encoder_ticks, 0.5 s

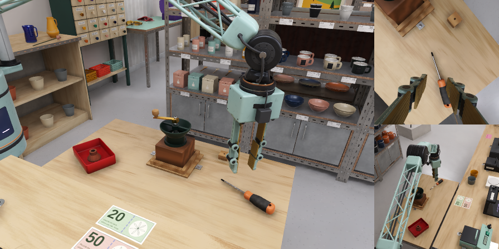R joints -11 66 56 0 59 -122, 1041 198 929, -2 0 -100, 73 68 -1, 50. Torso joints 226. Base. Camera 1168 -457 1417, -38 78 -49, 89 45 2
1923,2801,2680,2052,2724,656,50,226,0,0,2048

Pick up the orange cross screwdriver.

1938,2920,2459,2046,2812,349,50,226,0,0,2048
